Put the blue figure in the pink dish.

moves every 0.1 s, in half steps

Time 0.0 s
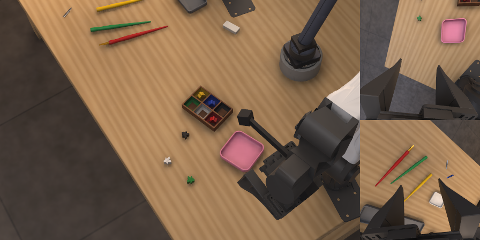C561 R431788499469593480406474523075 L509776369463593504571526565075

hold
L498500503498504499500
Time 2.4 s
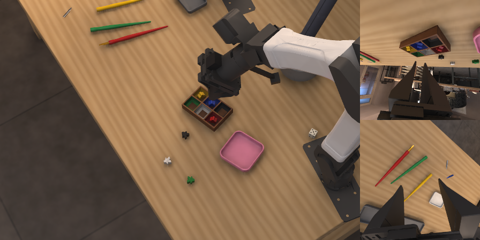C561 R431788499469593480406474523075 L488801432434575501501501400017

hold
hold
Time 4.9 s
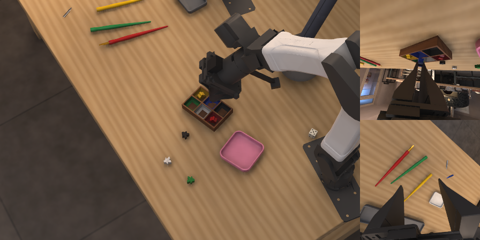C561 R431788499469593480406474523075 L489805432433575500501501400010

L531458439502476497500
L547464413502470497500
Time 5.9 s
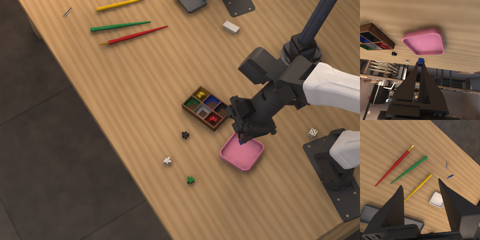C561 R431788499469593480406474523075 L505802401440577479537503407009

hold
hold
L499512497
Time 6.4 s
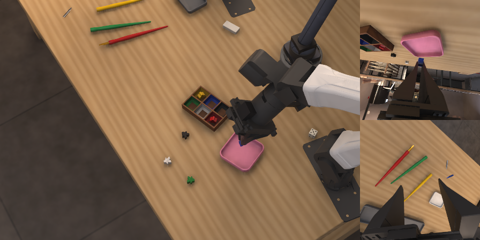C561 R431788499469593480406474523075 L505804401440577479537504407009

L499540497
L499538494
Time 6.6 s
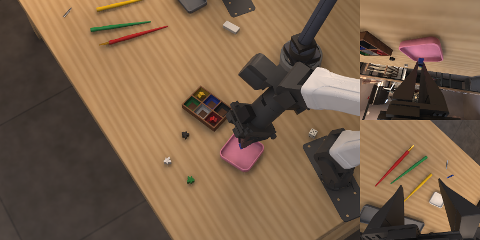C561 R431788499469593480406474523075 L505807402440577479537504407009

L499532494
L499524497
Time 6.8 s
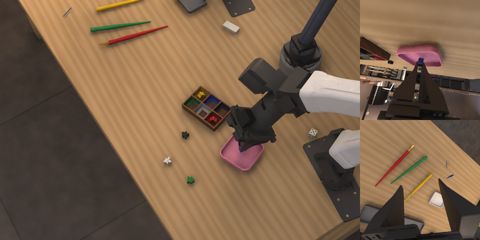C561 R431788499469593480406474523075 L505811401440577478538504408009

L498516499
hold
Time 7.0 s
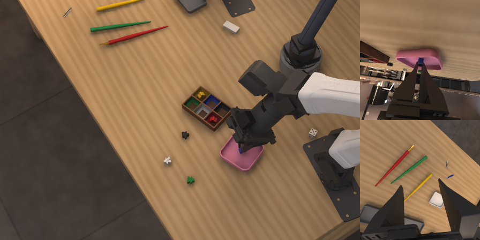C561 R431788499469593480406474523075 L505812401440577478538504408009

hold
hold
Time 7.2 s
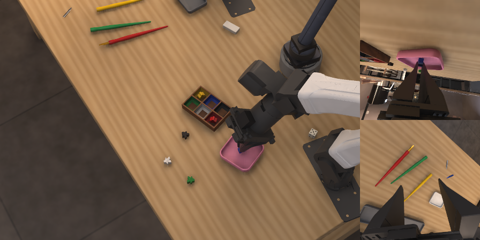C561 R431788499469593480406474523075 L505812402439577479538504408009

L502506497498500499520
hold
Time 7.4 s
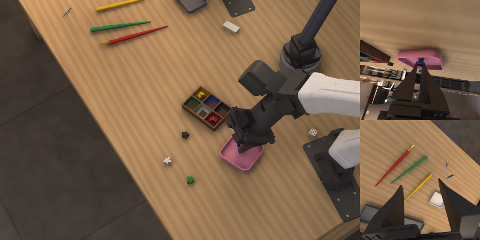C561 R431788499469593480406474523075 L505812402439577479538504407022

hold
hold
L502500497
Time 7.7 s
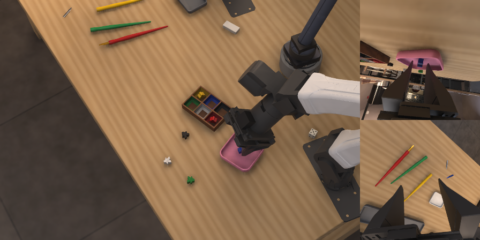C561 R431788499469593480406474523075 L505812401439577479538504408029

L502490497
L502474497
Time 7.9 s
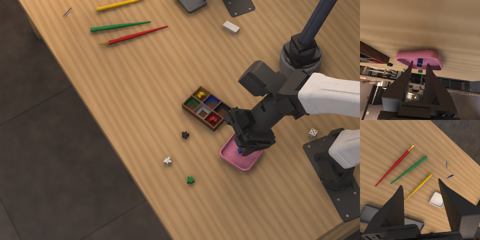C561 R431788499469593480406474523075 L505812401440577478538504408029

L503446502
L511424505500498500540
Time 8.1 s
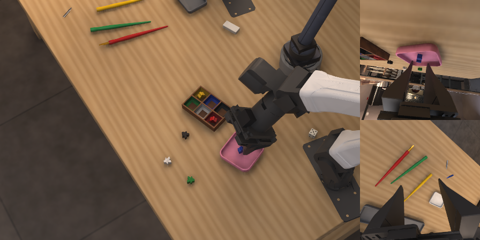C561 R431788499469593480406474523075 L506808401440577478538503407029

L527410514500500500540
L542410516500500500540
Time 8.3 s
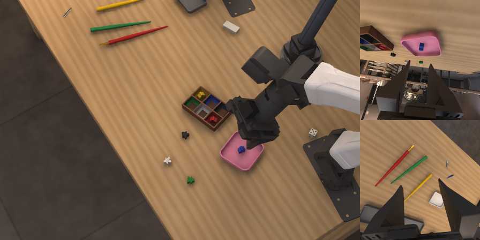C561 R431788499469593480406474523075 L508800403440577478538503408051

L546428514500500500524
L541446511
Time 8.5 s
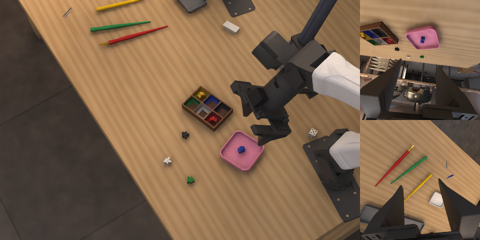C561 R431788499469593480406474523075 L512792404440577479537504407075

L527470506
L512484503499498502500
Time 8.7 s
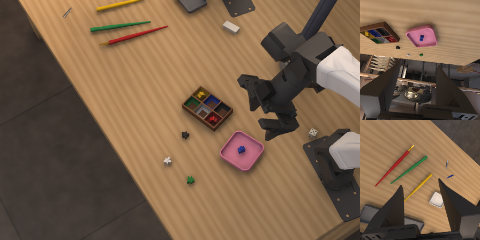C561 R431788499469593480406474523075 L515789405440577479537503407075

hold
hold
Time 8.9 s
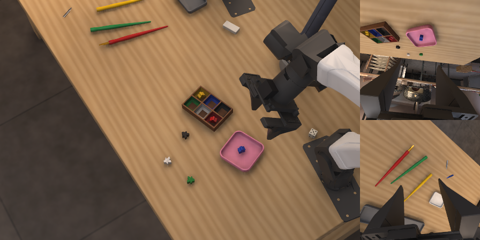C561 R431788499469593480406474523075 L516789405440577478538503408075

hold
hold
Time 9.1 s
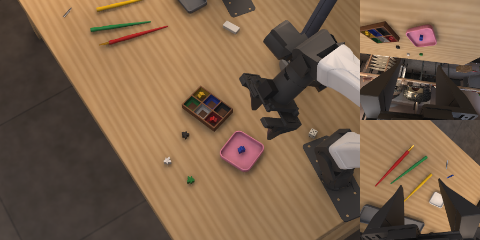C561 R431788499469593480406474523075 L516789405440577478538503408075

hold
hold
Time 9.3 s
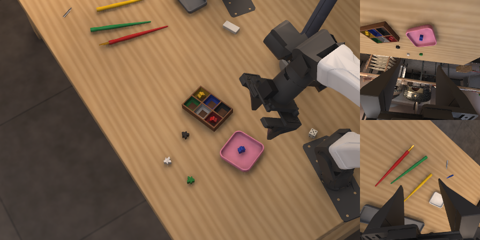C561 R431788499469593480406474523075 L516789405440577478538503408075

hold
hold
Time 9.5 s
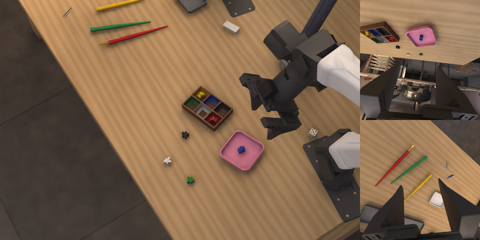C561 R431788499469593480406474523075 L516789405440577478538503408075

hold
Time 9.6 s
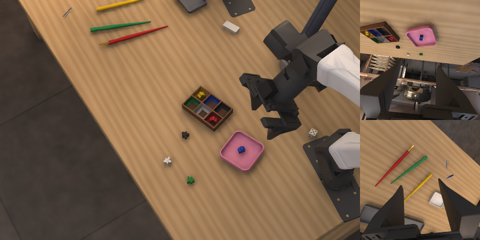C561 R431788499469593480406474523075 L516789405440577478538503408075

hold
hold
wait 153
done
